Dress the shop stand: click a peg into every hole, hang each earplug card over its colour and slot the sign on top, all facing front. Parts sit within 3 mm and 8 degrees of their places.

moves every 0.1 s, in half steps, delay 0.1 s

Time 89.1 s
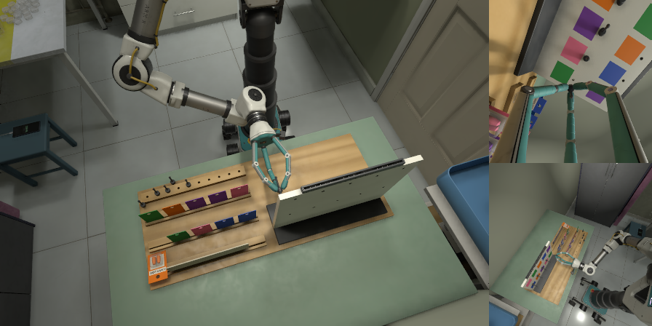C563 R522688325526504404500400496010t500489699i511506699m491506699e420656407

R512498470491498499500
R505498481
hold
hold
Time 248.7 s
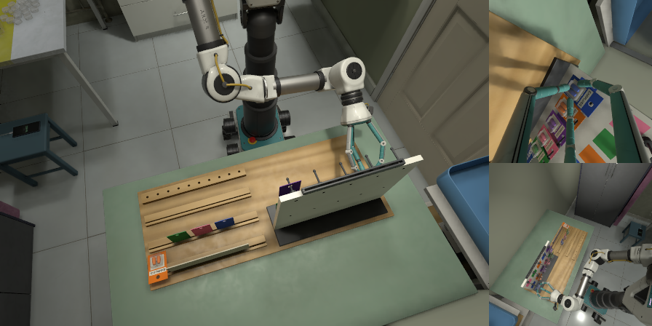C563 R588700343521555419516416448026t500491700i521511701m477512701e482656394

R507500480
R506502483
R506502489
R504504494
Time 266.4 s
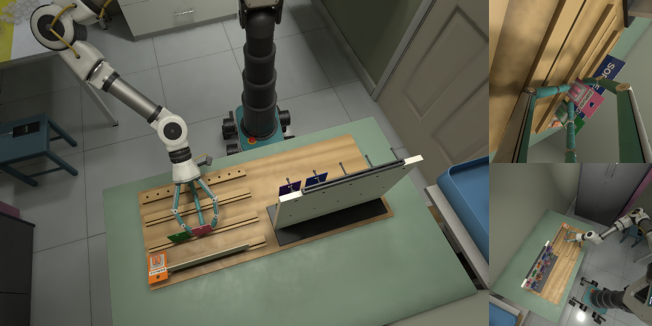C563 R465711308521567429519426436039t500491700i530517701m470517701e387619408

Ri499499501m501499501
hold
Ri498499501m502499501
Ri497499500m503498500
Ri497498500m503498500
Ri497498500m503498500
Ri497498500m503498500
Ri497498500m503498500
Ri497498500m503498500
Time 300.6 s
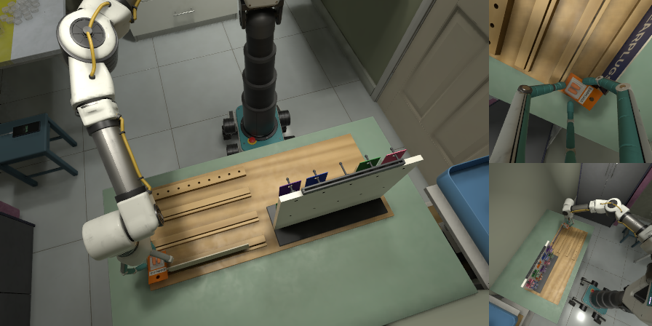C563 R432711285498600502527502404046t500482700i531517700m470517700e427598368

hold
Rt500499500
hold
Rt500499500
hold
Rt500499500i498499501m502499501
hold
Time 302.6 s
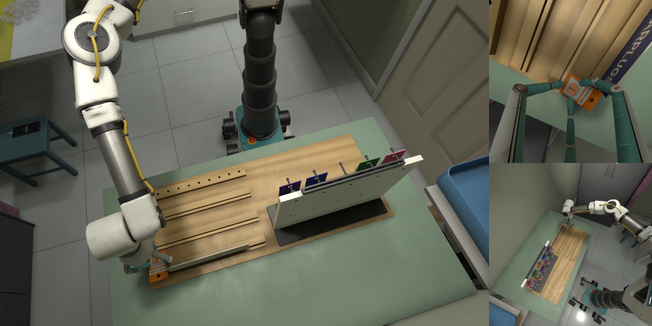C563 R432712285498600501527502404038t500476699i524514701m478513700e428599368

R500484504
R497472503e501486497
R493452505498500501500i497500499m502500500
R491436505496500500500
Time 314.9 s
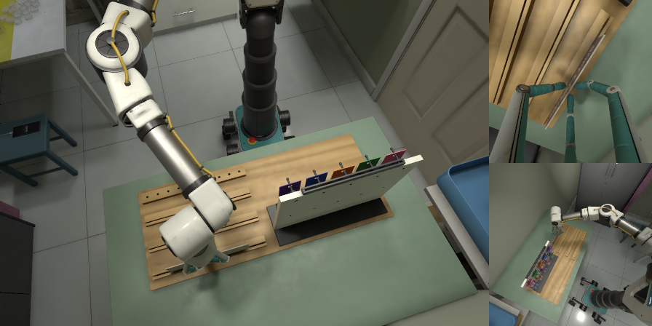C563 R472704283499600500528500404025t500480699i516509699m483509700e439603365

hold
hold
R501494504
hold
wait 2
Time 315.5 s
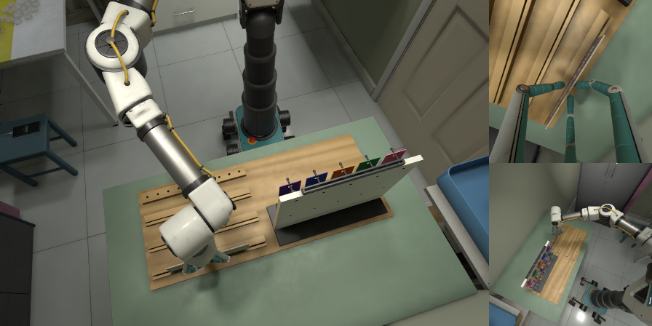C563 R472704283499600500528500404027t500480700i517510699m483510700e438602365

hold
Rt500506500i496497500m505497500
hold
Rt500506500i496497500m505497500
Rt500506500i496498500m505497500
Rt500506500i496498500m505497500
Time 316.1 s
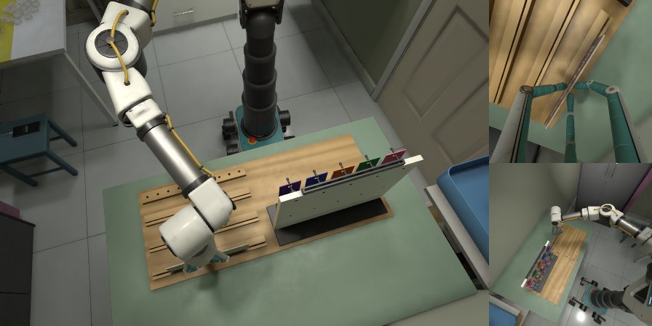C563 R472704283499600500528500404015t500487700i513507699m488507700e438602365

Rt500506500i496498500m505497500
Rt500506500i496498500m505497500
Rt500501499i496497500m500500499
Rt500500499i495497500
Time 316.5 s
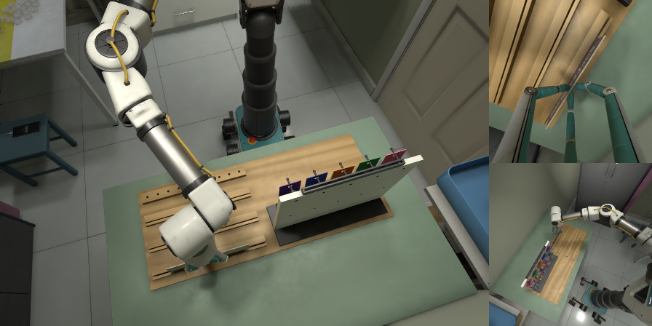C563 R472704283499600500528500404005t500492701i508506700m493505700e438602365

hold
Rt500505498i497498498m504497498
Rt500511496i492494495m511493496
Rt500515495i487490493m516490494
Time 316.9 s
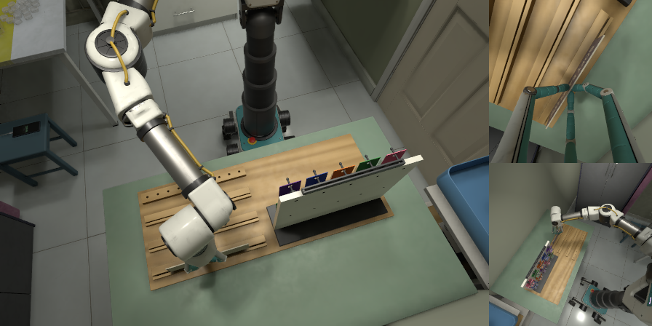C563 R472704283499600500528500404002t500492699i505504699m493505699e438602365

Rt500515495i486489493m515490494
Rm513490494
Ri486488493m513489494
hold
hold
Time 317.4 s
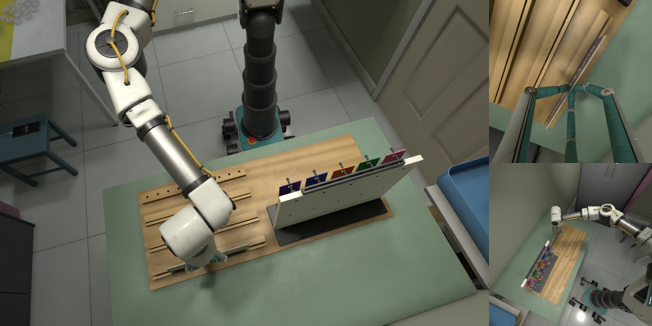C563 R472704283499600500528500404000t500493699i505504699m496504698e438602365

R501486504
R501476504
R501462502500496500500
R501454502500490500500
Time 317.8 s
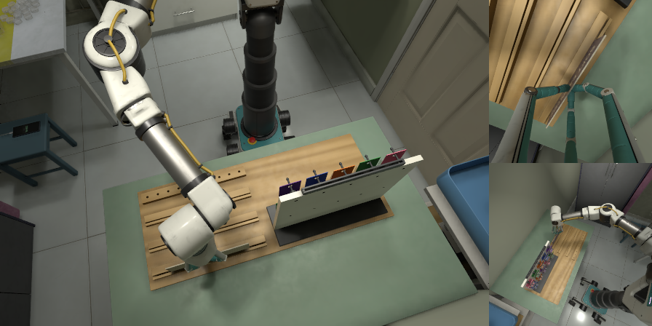C563 R472701283499600500528500404000t500493699i505504699m496504699e437601365

R501446504500478500500i487488493m512489494
R502440506500468500500e489468498
R507432506500460500500
R514426508500456500500
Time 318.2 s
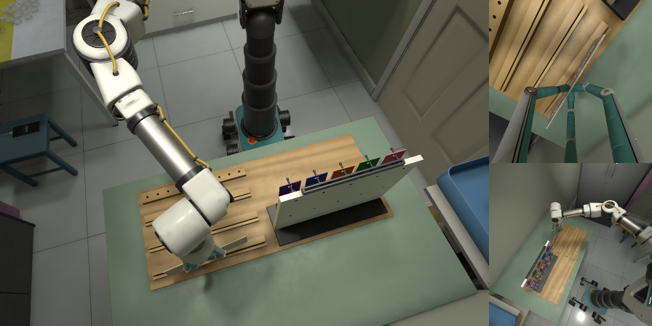C563 R472692283500600500543500410000t500493699i505504699m496504699e434596365

R523424510500452500500i488487493m512488493
R531426514500450500500
R536426516501450502500
R539428517501450502500
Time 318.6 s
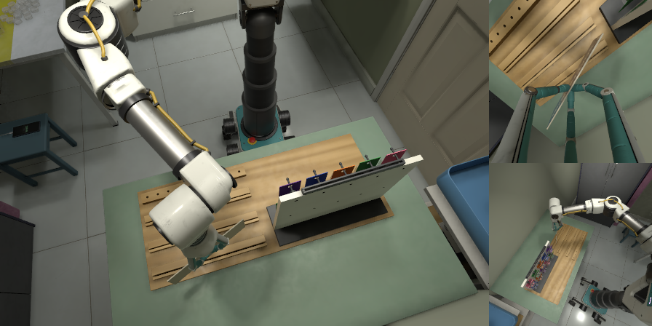C563 R476680285499600500567500425000t500493700i505503699m496503698e433590365

R539426517501450502500e506466498
R539428517503450501500m511488494e510464498
R539428517502452499500e511462496
R539428517502452499500
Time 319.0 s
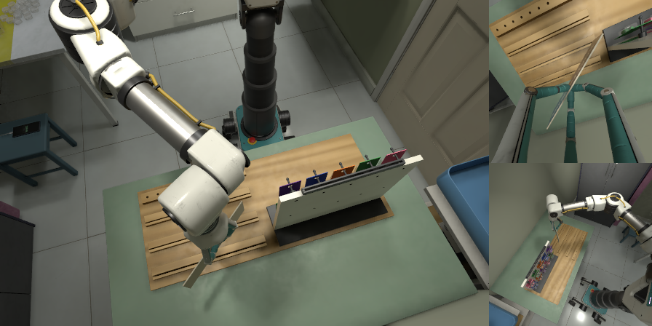C563 R482668287499600500585501448000t500493700i505503699m496503698e433584365

R539430519500450500500
R539428517501450502500
R539430519501450502500
R541430518501452502500i489487494m510488494
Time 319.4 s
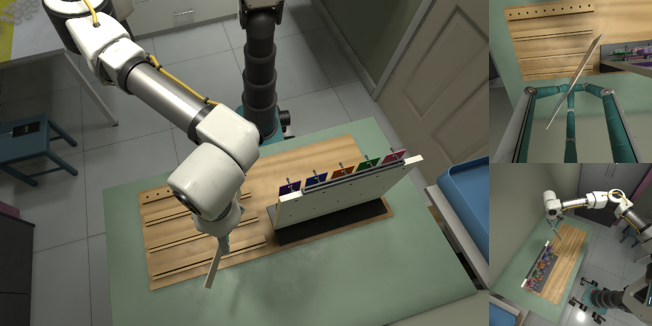C563 R488657290498600500597501474000t500493700i505503699m496503698e435578364

R544434520500452500500
R547436521500450500500
R552440523502450499500
R554444524503450501500e527474498
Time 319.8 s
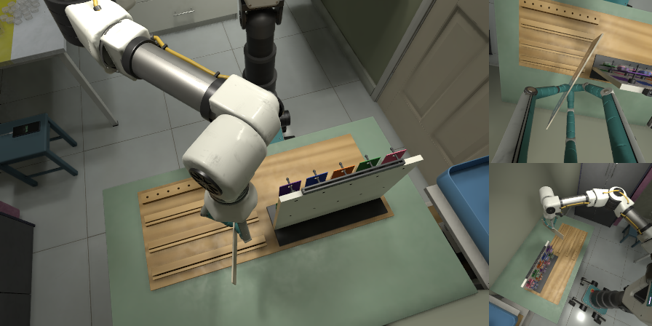C563 R496646293499600500600501503000t500492700i505503699m496503698e438574364

R559448525501452502500e534476493
R561448526501450502500m509487494e535476495
R562452528501450502500e536480495
R562452528500450500500e535480495
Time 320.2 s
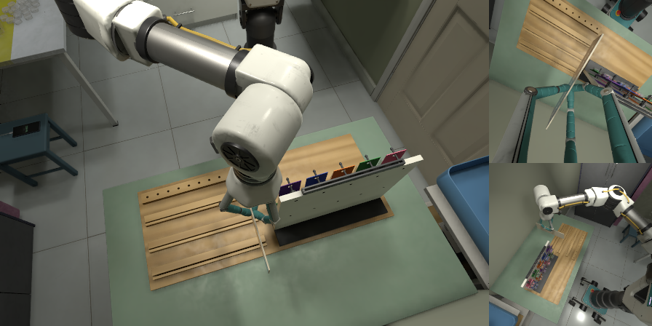C563 R506638296498600500595502532000t500492700i505503699m496503698e443570363

R561452526500452500500e535478497
R564452527502452499500
R564452527503450501500
R564452527503450501500
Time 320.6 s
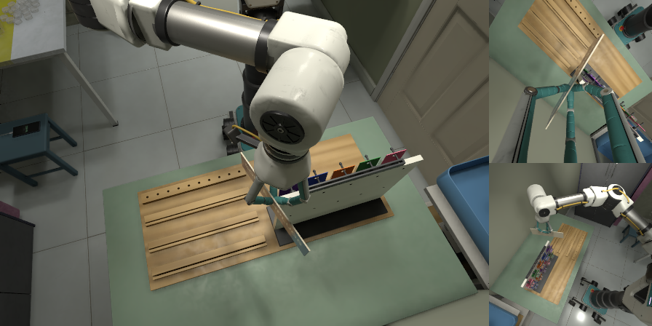C563 R516630301498600500582502557000t500492700i505503699m496503698e450566363

R562454528500450500500
R562454528500450500500t501516494i491487494m508488495
R562454528500450500500
R562456528501452502500
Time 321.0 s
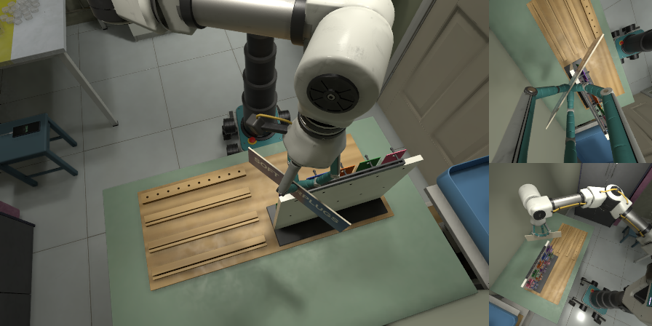C563 R526623305498600500562502579000t500492700i505502699m496503698e457563363

R565462529501452502500e552484501
R565468529501452502500e551484504
R565478529502450499500e550490502
R566488528502450499500e550498502
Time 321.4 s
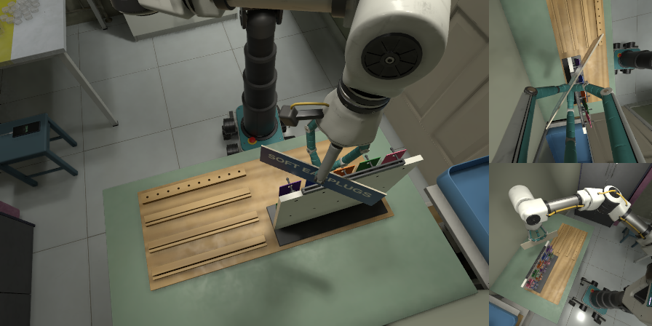C563 R537618309497600500537502593000t500492700i505502699m496503698e465560363

R568498527502450499500t501516494m507487495e552504501
R569508529501450502500
R572516530501450502500
R570520531500450500500
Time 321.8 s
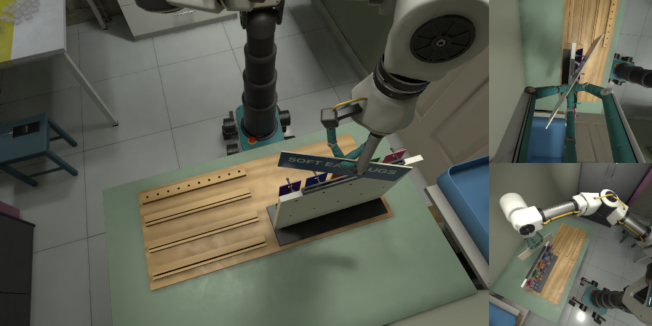C563 R548618313496600500508501600000t500492700i505502699m495502698e474561364

R567524530500452500500
R562526528500456500500
R547530521500460500500
R528532513502468499500
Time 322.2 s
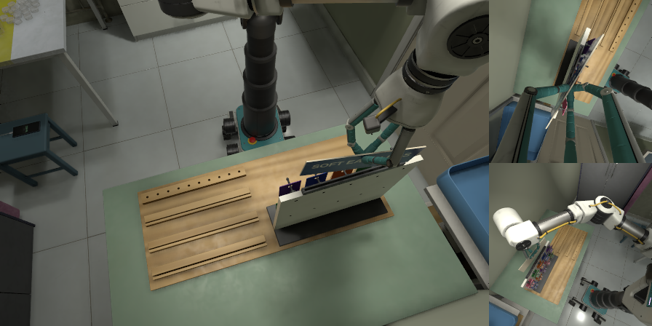C563 R558623317496600499481500598000t500492700i505502699m495502698e482564364

R514534508502478499500e507516497
R504528505500488500500
R501518504
hold
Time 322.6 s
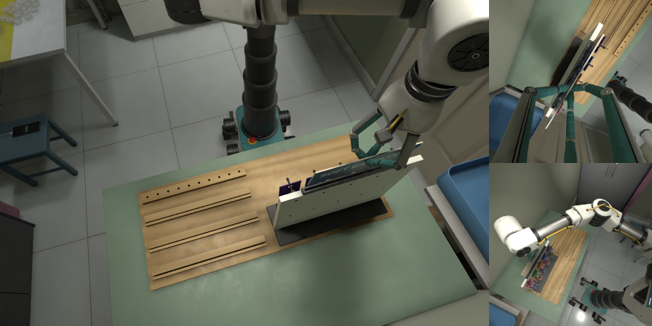C563 R560628318496600499471500596000t500492700i505502699m495502698e482566364

R501500502500500500500
hold
hold
hold
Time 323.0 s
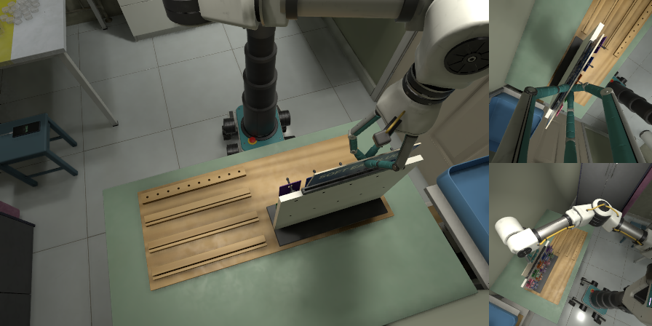C563 R560629318496600499471500596000t500492700i505502699m495502698e482566363

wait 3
R503504503
R504508505
R506514504499502503500
R506512504
R505512502
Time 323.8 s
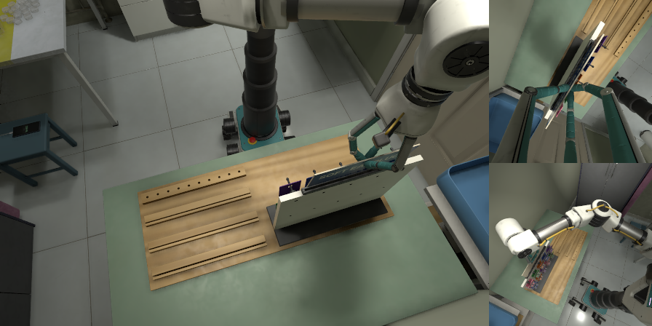C563 R560631318496600499472500596000t500492700i505502699m495502698e483567363

R503508503t501516493i490488494m506487495
R501506502
R501502502
R503500501t500516494i485492492m515492493
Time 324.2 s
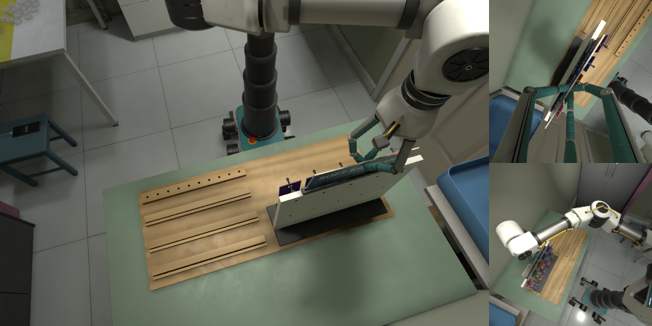C563 R560632318495600499472500596000t500492699i505502699m495502698e483568363

R503500501
R503500501
R503502501
R501502502t500514495i485490493
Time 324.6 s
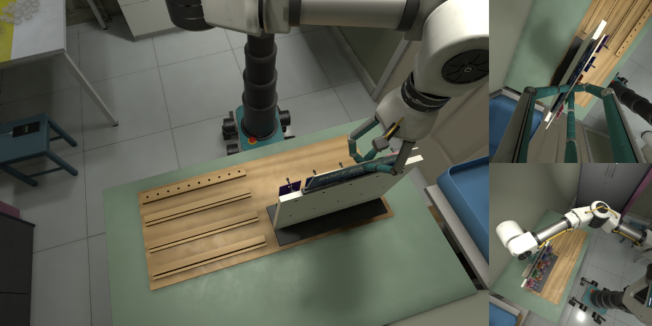C563 R560633318495600499472500596000t500493699i504504698m496504698e483568363

R501504502501500497500
R499506503
R497506503502500495500
R497506503
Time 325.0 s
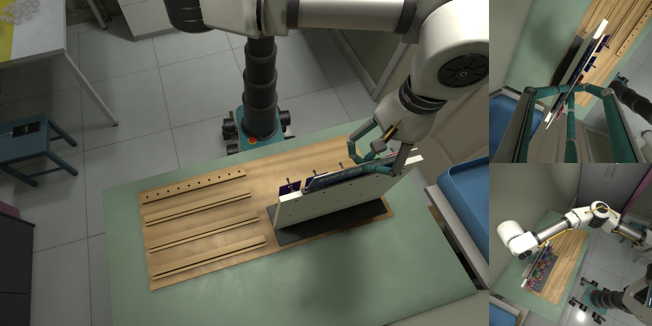C563 R560634318497600500472499596000t500493699i504504699m496504698e482569363

R497506503500500496500
R500506504500500496500
R500504504500500496500
hold
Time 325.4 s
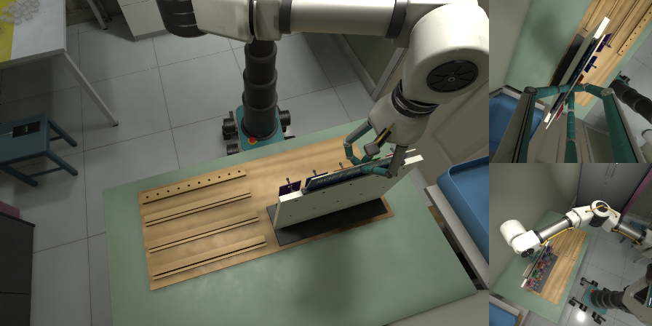C563 R560635318500600500472500596000t500493699i504504699m496504698e479571362

R501498502
hold
hold
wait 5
R500502506497500499500t500511496i489492495m510492495
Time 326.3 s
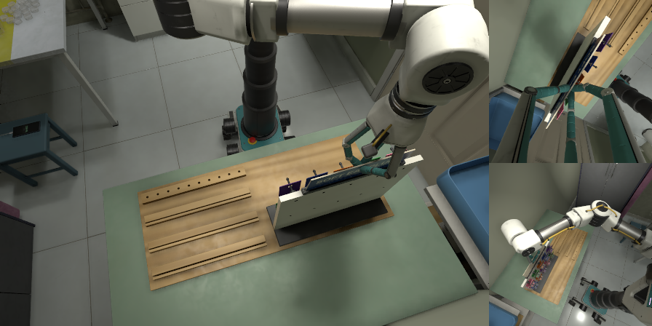C563 R559635318500600500472500596000t500493699i504504699m496504698e479571362

R498506507495500498500t500509497i491494496m508494497
R499508509494500496500t500507498i493495497m506495498
R498508507494500496500t500506498i495496498m504496498
R500506506i496496498m504496498
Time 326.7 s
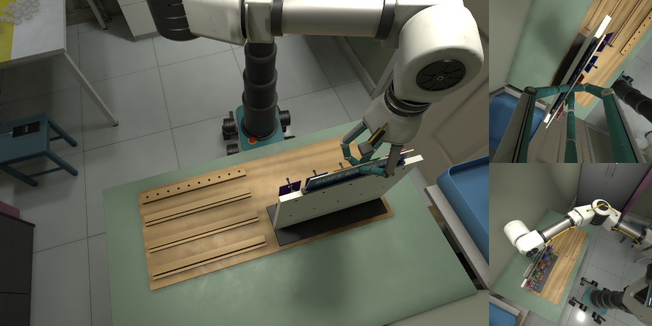C563 R559636318502600498472503596001t500492699i505504699m495504699e476572362

Rt500505498i496497498m503497498
R501500504499500498500t500505499i497497499m502497499
hold
Rt500504499
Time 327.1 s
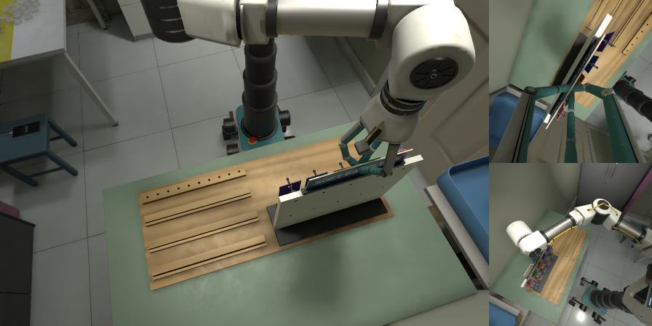C563 R559637318503600497472504596001t500492700i505504699m495504699e474572361

Ri498497499
Rt500502499i499499499m501499499
Rt500501500i500501500m501500500
Rt500499500i501500500m499500500
Rt500498500i501500500m498501500
Rt500498500i502501500m498501500
Rt500497500i503501500m497501500
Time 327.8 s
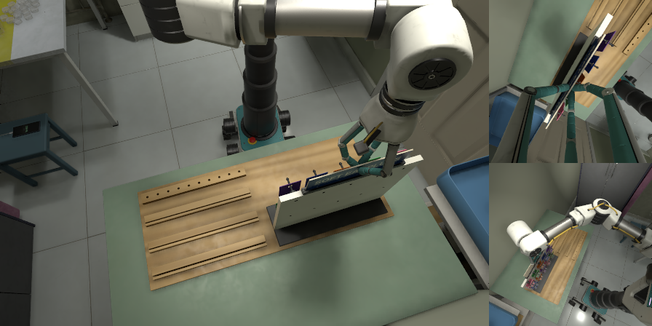C563 R559637318503600497472504596006t500490700i507505699m493506699e474572361

Rt500492500i508504500m492504500
Rt500491499i509504500m491504500
Rt500494500m493503501
hold
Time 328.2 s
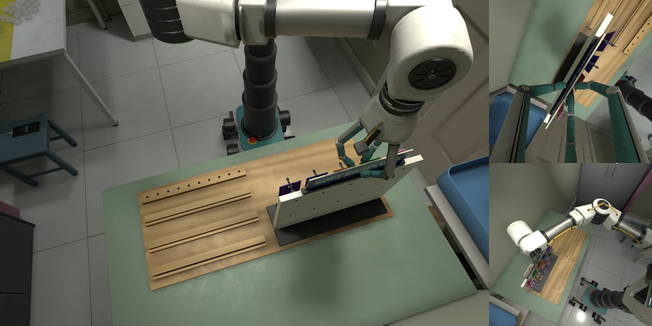C563 R559637318503600497472504596024t500481699i516510699m484510699e474572361

hold
Rm499500500
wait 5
R503500501
hold
hold
R501498504
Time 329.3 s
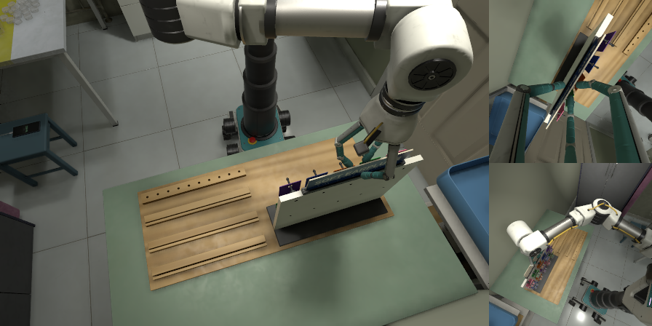C563 R559637318503600497472504596026t500480700i517510699m483510700e474572361

hold
hold
R501490504t500495500i505502500m496502500
R501480504t500489500i510505500m491505500
R501460504t500485500i513508500m487507500
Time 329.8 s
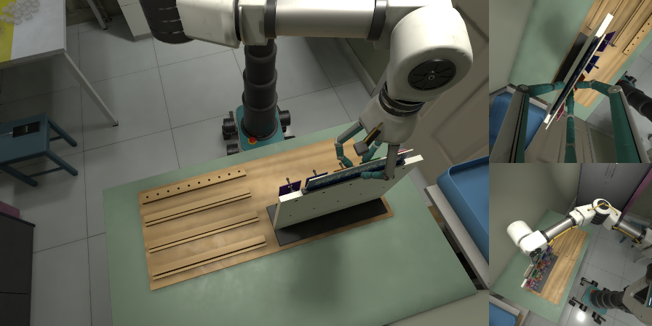C563 R559637318503600497472504596032t500477700i519511699m481511700e474572361

R501444508t500484500i515509500m485509500e504470505
R495438521t500488500e495466504
R492444540m494504500e482464505
R484462564
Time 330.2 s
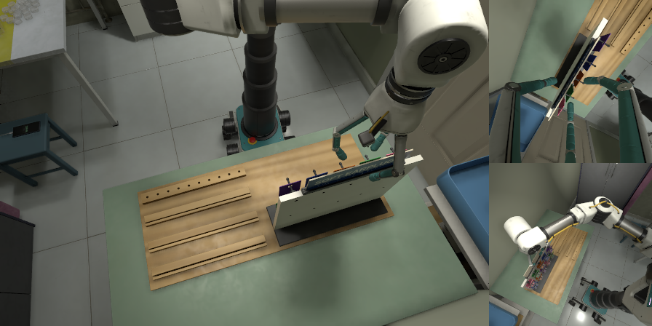C563 R559628320503600497472504596069t500458700i535521699m465521700e473567362

R478476581
R474490594
R473496598
R477498590501500502500
